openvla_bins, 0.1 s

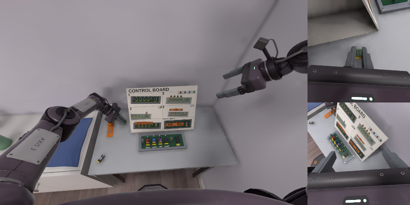R 273 -67 466, -54 22 81, 50 -69 52, 110. L -204 134 824, 63 62 48, -26 74 -62, 13. Base. Camera 746, 0 -64 -77

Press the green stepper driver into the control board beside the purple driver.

128 128 128 128 128 128 255 128 122 120 128 127 127 0 128 128 128
